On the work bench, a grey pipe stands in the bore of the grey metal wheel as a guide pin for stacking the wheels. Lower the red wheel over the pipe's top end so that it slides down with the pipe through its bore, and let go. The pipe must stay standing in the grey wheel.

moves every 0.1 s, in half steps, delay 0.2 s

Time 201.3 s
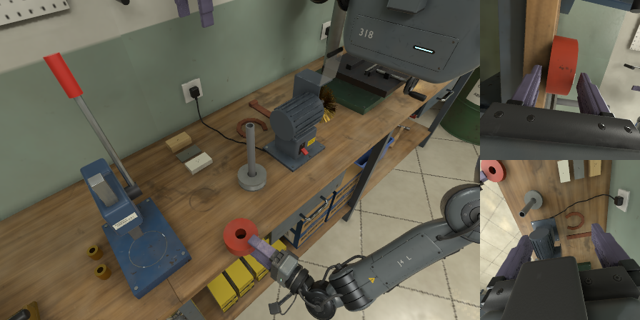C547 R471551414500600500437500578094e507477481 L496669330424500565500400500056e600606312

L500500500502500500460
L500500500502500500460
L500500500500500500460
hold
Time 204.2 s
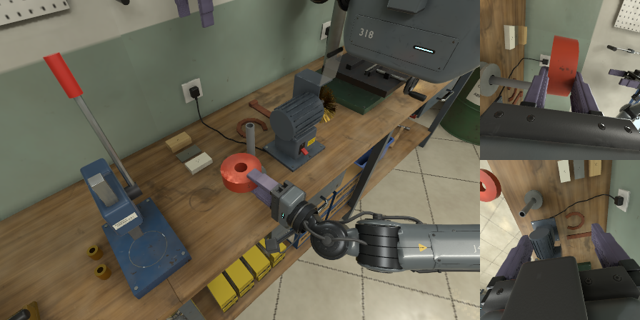C547 R471551414500600500437500578094e507477481 L500613348432502573499400501036e620585285

L514458591502506502500
L514480595503504504500
L514496593502504502500
L513500585502504502500
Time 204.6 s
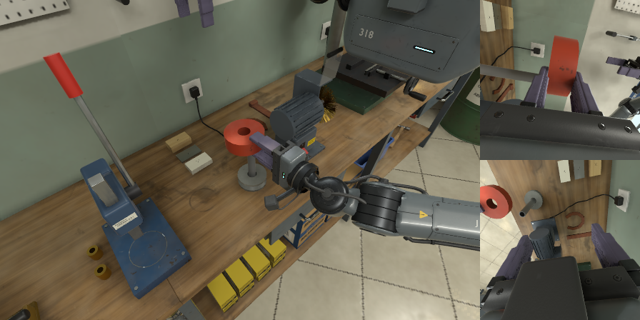C547 R471551414500600500437500578094e507477481 L502603367435502576499400501036e618586286

L510502563
L508500541502502502500
L505498519
hold
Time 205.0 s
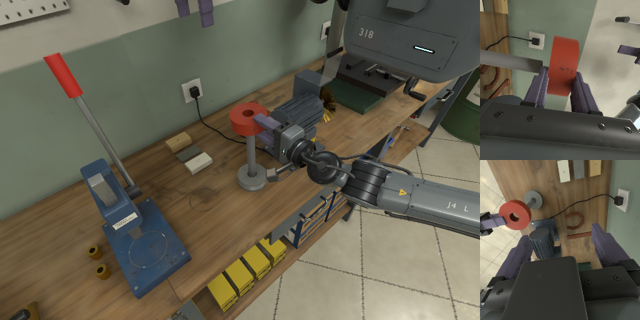C547 R471551414500600500437500578094e507477481 L505604382437502577499400501036e614590290

hold
L500506500505500503500
L500514502
L501520504503500504500
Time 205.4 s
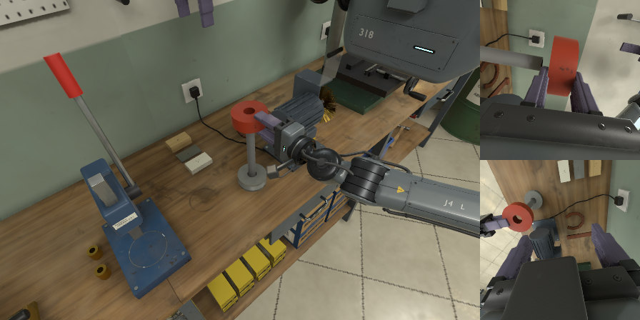C547 R471551414500600500437500578094e507477481 L505605383437501578500400500036e614591290

L498520500
L498522500502500502500
L500528500e497504505
L500544500e497510509
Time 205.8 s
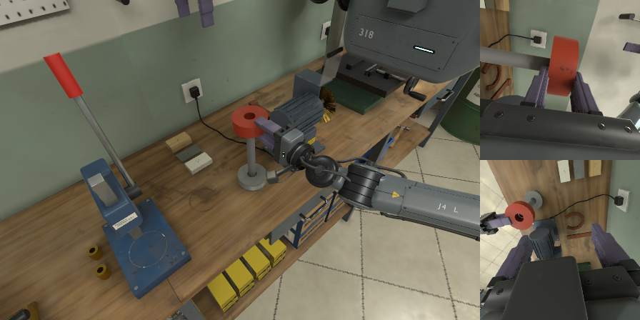C547 R471551414500600500437500578094e507477481 L505610383437500578500400500036e614593292

L500558500
L500574502
L500580500
L498584500
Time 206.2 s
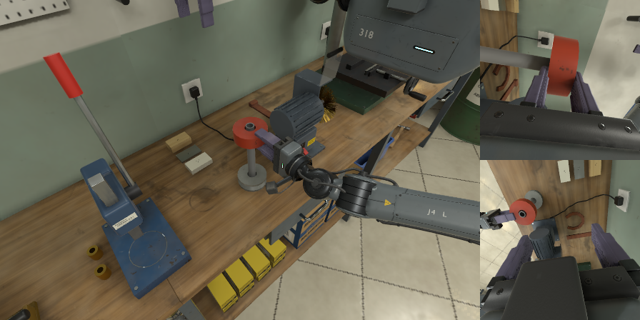C547 R471551414500600500437500578094e507477481 L505623383437499578500400500036e614597295

L500584500
L500582500
L500580500
L500568500
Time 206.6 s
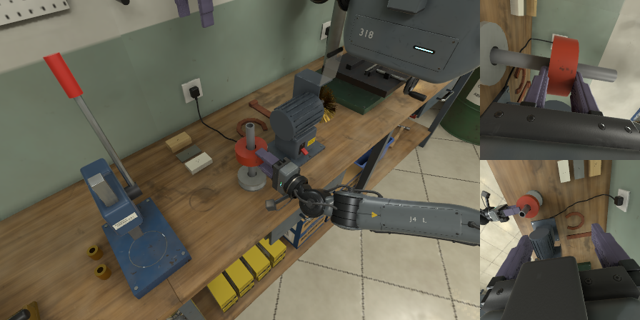C547 R471551414500600500437500578094e507477481 L505642383437499578501400500036e612603302

L498552500
L498536500
L500524500
L500510500
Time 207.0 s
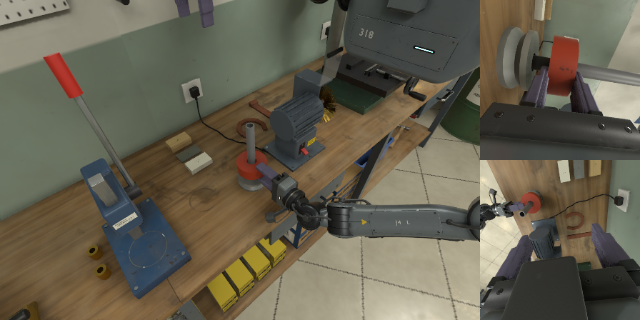C547 R471551414500600500437500578094e507477481 L505655383437500578500400500036e609607308

hold
hold
hold
hold
L500500500500500500510
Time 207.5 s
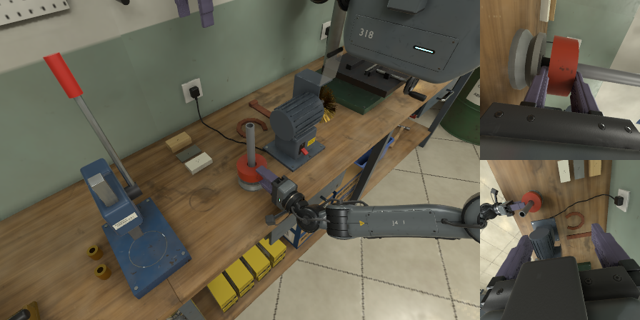C547 R471551414500600500437500578094e507477481 L505657383437500578500400500036e609608309

L500500500500500500506
hold
hold
hold
L500498500502500502500
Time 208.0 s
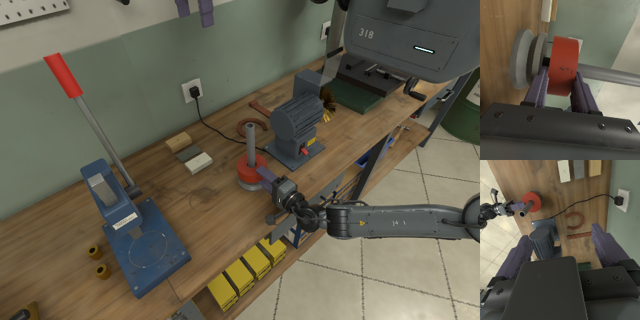C547 R471551414500600500437500578094e507477481 L505657383437501578500400501042e609608309

L503498495
L512500484
L518500475
L522500470
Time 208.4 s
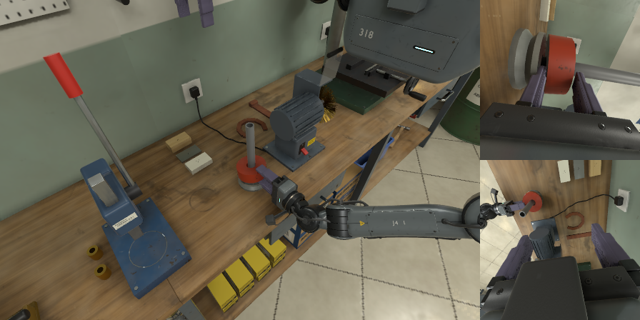C547 R471551414500600500437500578094e507477481 L506657382437499578500400500042e610607308

L527496466
L536490456
L541484449500500500528
L539472452
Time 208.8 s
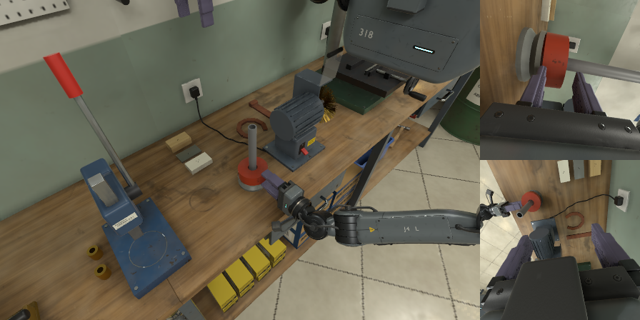C547 R471551414500600500437500578094e507477481 L511656375437499578501400500042e616605303

L532470461
L522478472
L512486486
hold
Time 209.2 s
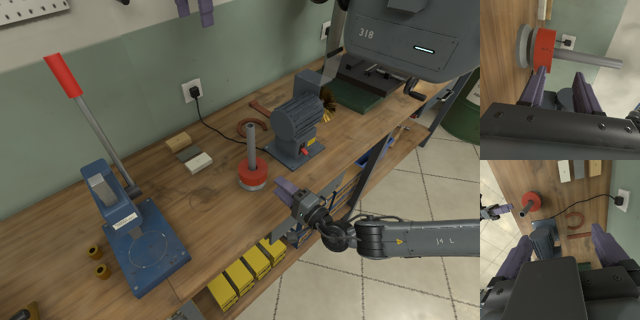C547 R471551414500600500437500578094e507477481 L519651366437500577500400500054e625600296

hold
hold
hold
hold
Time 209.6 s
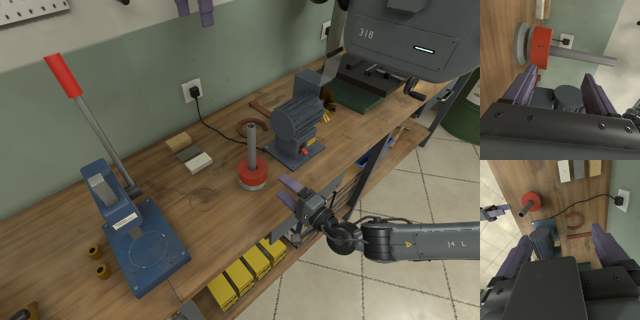C547 R471551414500600500437500578094e507477481 L520649365437499578501400500070e625600295

hold
hold
hold
hold
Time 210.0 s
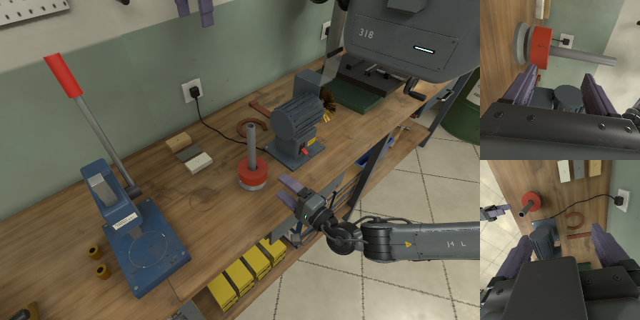C547 R471551414500600500437500578094e507477481 L520649365437499578501400500070e625600295

hold
hold
hold
hold
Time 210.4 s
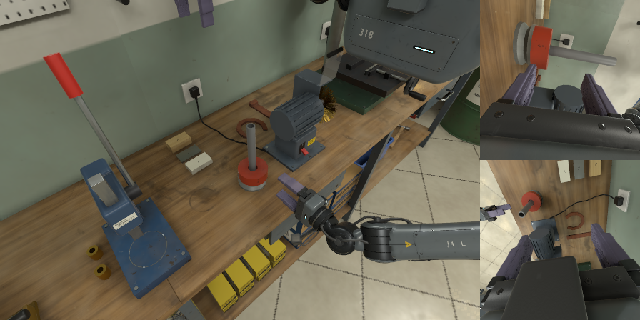C547 R471551414500600500437500578094e507477481 L520649365437499578501400500070e625600295

hold
hold
hold
hold
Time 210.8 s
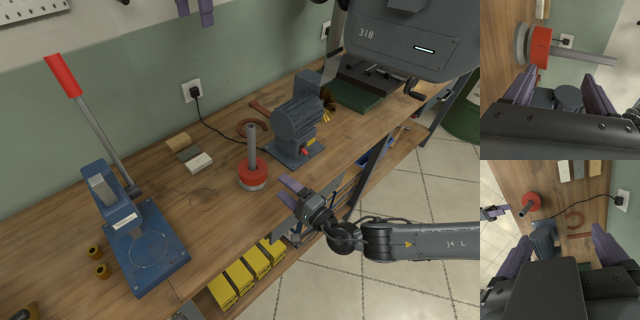C547 R471551414500600500437500578094e507477481 L520649365437499578501400500070e625600295

done
